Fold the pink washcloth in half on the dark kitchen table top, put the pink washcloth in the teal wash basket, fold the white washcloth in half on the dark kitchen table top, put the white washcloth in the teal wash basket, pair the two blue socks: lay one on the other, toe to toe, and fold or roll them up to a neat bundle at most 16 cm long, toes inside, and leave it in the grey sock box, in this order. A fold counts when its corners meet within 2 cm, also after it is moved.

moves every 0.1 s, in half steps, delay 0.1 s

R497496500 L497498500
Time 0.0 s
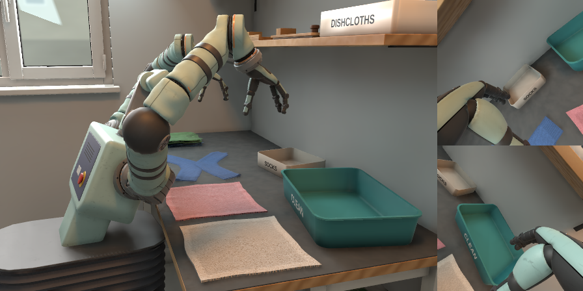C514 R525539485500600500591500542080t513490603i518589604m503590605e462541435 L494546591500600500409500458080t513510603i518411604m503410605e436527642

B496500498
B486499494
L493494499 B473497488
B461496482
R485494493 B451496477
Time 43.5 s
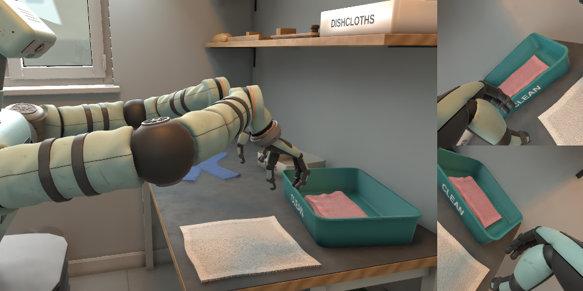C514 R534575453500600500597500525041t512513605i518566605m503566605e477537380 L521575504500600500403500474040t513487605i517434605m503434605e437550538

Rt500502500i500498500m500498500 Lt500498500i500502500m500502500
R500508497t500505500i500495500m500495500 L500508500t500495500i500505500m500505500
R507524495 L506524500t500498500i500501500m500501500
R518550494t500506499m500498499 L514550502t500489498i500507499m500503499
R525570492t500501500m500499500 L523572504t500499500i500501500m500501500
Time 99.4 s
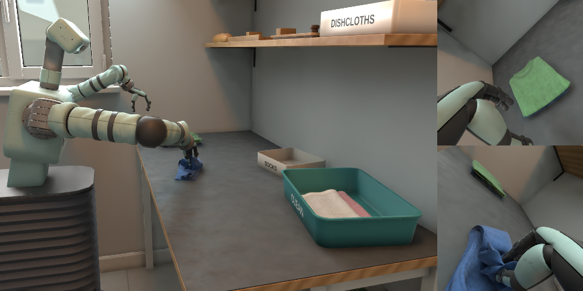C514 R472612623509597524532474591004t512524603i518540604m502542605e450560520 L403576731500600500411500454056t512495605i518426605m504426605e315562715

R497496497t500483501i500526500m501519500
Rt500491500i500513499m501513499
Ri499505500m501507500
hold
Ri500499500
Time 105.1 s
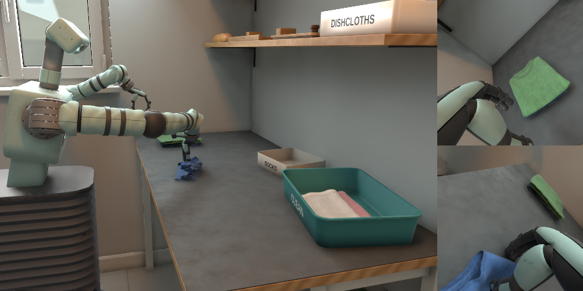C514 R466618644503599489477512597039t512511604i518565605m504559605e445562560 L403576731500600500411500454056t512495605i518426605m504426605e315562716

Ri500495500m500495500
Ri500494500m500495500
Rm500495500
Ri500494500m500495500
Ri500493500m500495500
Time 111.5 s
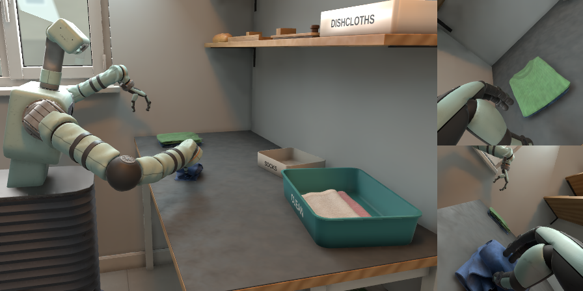C514 R468610600497585552495447585026t513520605i518559605m503559605e436582495 L403576731500600500411500454056t512495605i518426605m504426605e315562716

R500496476
R499496467
R500496460
R501488459497500500500
R500478460493500499500e495468475
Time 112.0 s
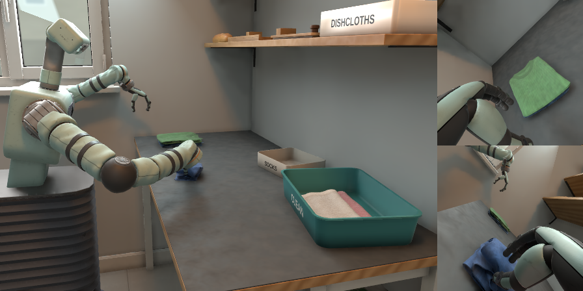C514 R469609592497585552495448585026t513520605i518559605m503559605e432581489 L403576731500600500411500454056t512495605i518426605m504426605e315562716

R499466473487500500500e507450482
R501452490483500498500
R499440510477500499500
R497430529474500499500
R496436539472500499500
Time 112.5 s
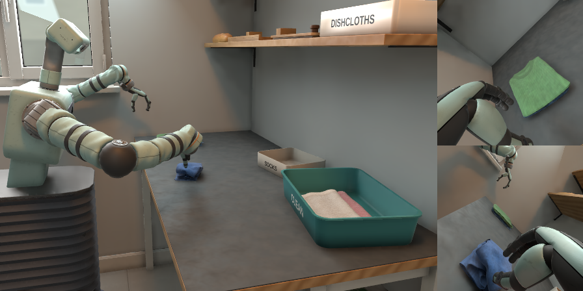C514 R469599588498591540495460591026t513520605i518559605m503559605e436568487 L403576731500600500411500454056t512495605i518426605m504426605e315562716

R496452539467500498500
R496464536466500497500
R497472531467500498500
R496478526472500499500
R497484519479500497500
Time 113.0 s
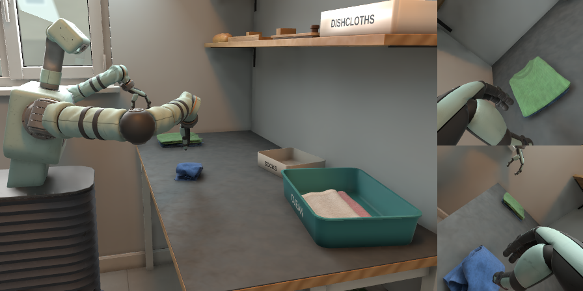C514 R469587598499600508494492599026t513520605i518559605m503559605e447549505 L404576731500600500411500454056t512495605i518426605m504426605e315562716

R498490509487500497500
hold
R497496497
hold
hold
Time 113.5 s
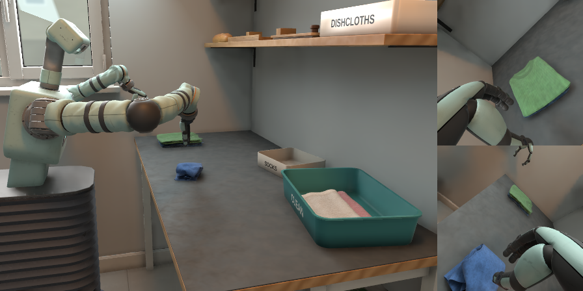C514 R468586600501600500494500600026t513520605i518559605m503559605e448546508 L403576731500600500411500454056t512495605i518426605m504426605e315562716

Rt500498500i500503500
Rt499487501i500516499m500509500
Rt498470498i500531496m500525499
Rt500457489i500543487m500540492
Rt500462484m500542486
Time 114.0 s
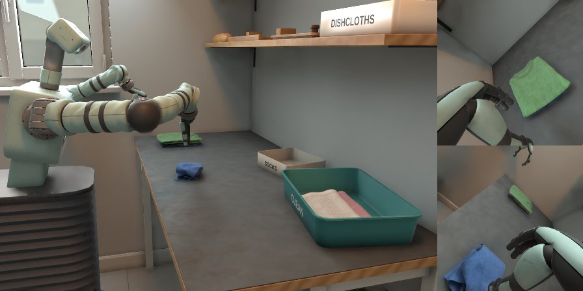C514 R468586600501600500494500600063t512502605i518581604m503574606e448546508 L403576731500600500411500454056t512495605i518426605m504426605e315562716

Rt499475486i500522488m500528487
Rt501489491m500515491
Rt501496496
hold
R500506503
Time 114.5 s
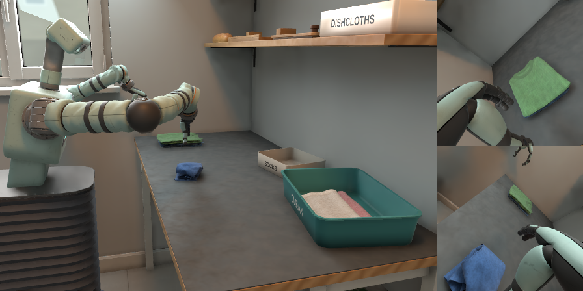C514 R468586600501600500494500600080t513469590i518610590m503610591e448546508 L403576731500600500411500454056t512495605i518426605m504426605e315562716

R502520510502500501500
R504538517
R509558523
R507566522500502500500e508534528
R502560513
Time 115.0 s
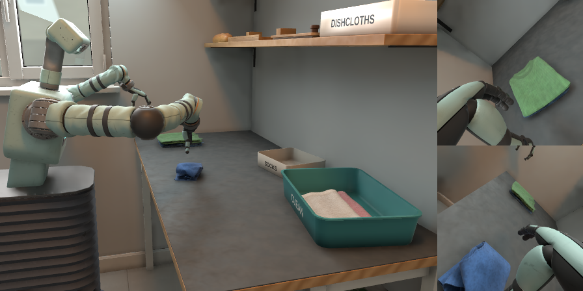C514 R470599606500600500495500600080t513469589i518610590m503611591e449553514 L404576731500600500411500454056t512495605i518426605m504426605e315562716

R499554504
R498550499
R497550497
R500548497
R500540497500500500500
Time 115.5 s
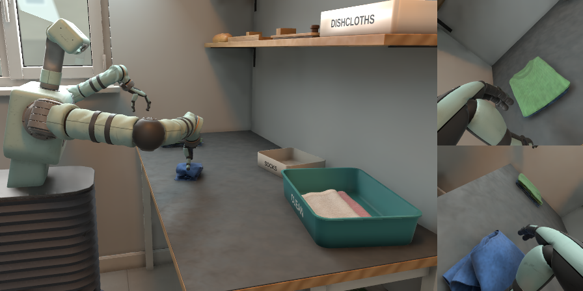C514 R470614606500600500495500600080t513469589i518610590m503611591e449562515 L403576731500600500411500454056t512495605i518426605m504426605e315562716

R498528499
R498514499
hold
hold
hold
hold
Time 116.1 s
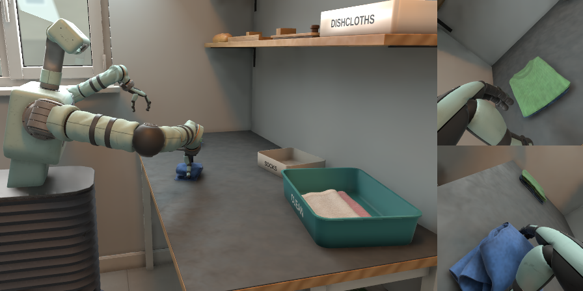C514 R470618606500600500495500600080t513469589i518610590m503610591e449565515 L403576731500600500411500454056t512495605i518426605m504426605e315562716

Ri499498501m500499500
Rt500504504i499493505m500495504
Ri500494505
Rt500504504i500495504m500496504
Rt500503502i500495504m500495504
Ri500494504m500495504
Rt500502502i500494504m500495504
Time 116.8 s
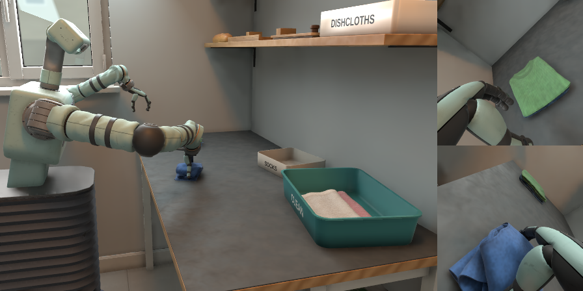C514 R470618606500600500495500600080t513474594i518602597m503604596e449564515 L403576731500600500411500454056t512495605i518426605m504426605e315562716

Rt500503502i500494504m500495504
Rt500503502i500494503m500495503
Rt500504502i500494503m500494503
Rt500504502i500494503m500494503
Rt500504503m500495503
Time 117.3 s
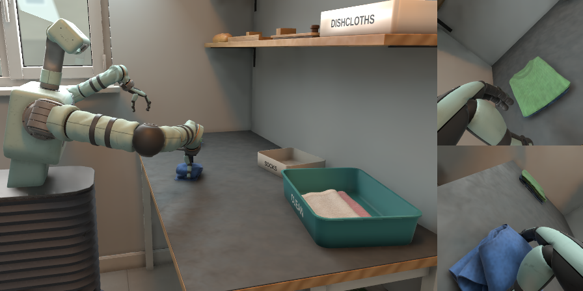C514 R470618606500600500495500600080t513479597i518593602m503596602e449564515 L403576731500600500411500454056t512495605i518426605m504426605e315562716

Rt500504503i500496503m500495503
Rt500504502i500496502m500495502
Rt500504502i500495502m500495501
Rt500505503i500494502m500495501
Ri500495501
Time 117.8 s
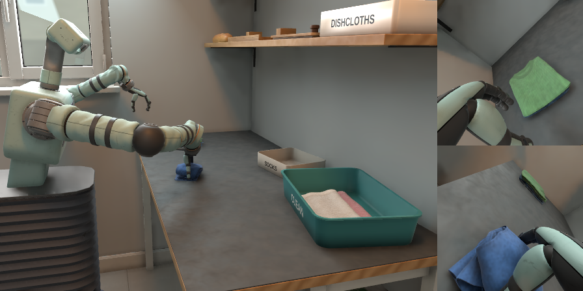C514 R470618606500600500495500600080t513485601i517587605m503588605e449564515 L403576731500600500411500454056t512495605i518426605m504426605e315562716

Rt500506502i500495500m500494500
Rt500507503i500496500
Ri500495500m500495500
Ri500494500m500495500
Rt500506501m500495500
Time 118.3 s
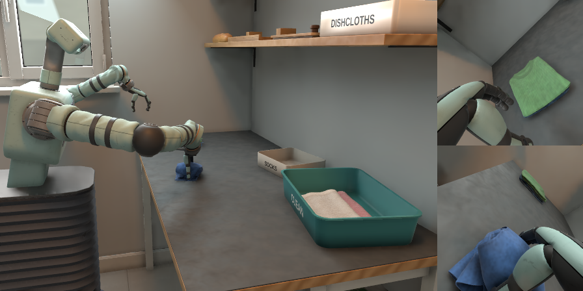C514 R470618606500600500495500600077t513490603i517580605m503581605e449564515 L403576731500600500411500454056t512495605i518426605m504426605e315562716

Rt500509501i500495500m500495500
Ri501495500m500495500
Rt500507500i501494500m500495500
Rt500507500i500494500m500495500
Rt500507500i500494500m500495500
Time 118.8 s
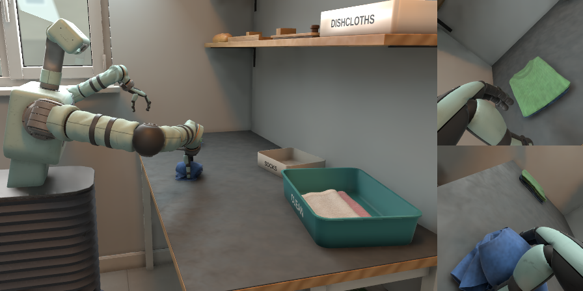C514 R470618606500600500495500600063t513498604i518573605m504575605e449564515 L403576731500600500411500454056t512495605i518426605m504426605e315562716

Rt500507500i500494500m500495500
Rt500508500i500495500m500495500
Ri500495500m500495500
Rt500507500i500495500m500495500
Rt500507500i500495500m500495500
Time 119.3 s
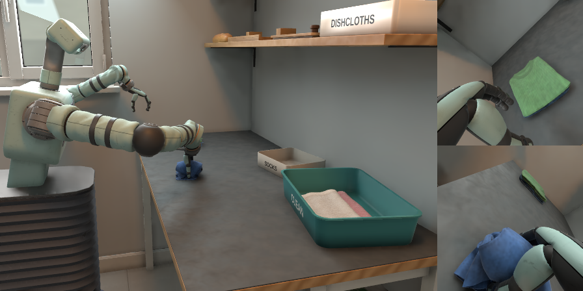C514 R470618606500600500495500600049t513505604i518566605m504568605e449564515 L403576731500600500411500454056t512495605i518426605m504426605e315562716

Ri500495500m500495500
Rt500507501i500495500m500495500
Ri500495500m500495500
Rt500506500i500495500m500495500
Ri500495500m500495500
